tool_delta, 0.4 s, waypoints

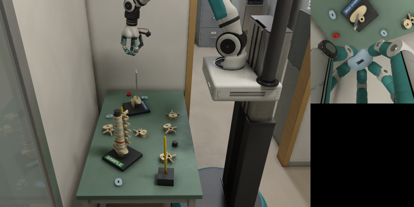R -136 559 1501, -8 100 3, -97 -7 -24, 26, tips 0 -28 147, 28 -10 146, 10 14 145, -11 14 145, -27 -10 146. Base. Camera 1679, 0 51 86, 100 0 0

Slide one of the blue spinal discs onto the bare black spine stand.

R493479522508505496485t500509496i489503495m497490495r502493496l512501495 B500500500
